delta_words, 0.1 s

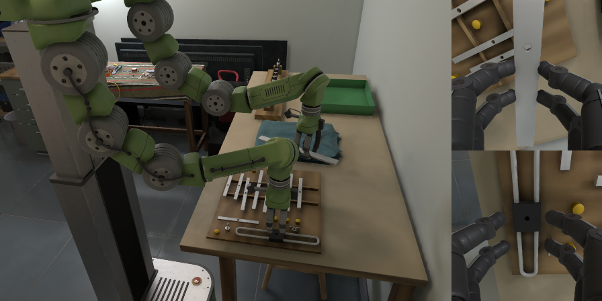R 120 757 760, 0 100 0, 22 0 98, 40, tips 18 -29 147, 18 27 147, -18 28 147, -18 -28 146. L 247 665 1003, 0 100 0, 62 0 79, 20, tips 18 18 146, 18 -18 146, -18 -18 146, -18 18 146. Base. Camera 827, -2 54 84, 100 4 0

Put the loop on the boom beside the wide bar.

R down 4 tipaway 0 open 7t500498500i500504500m500504500r500497500 L right 0 tipaway 0 close 14t500479490i500531485m500530485r500470485 B500500500
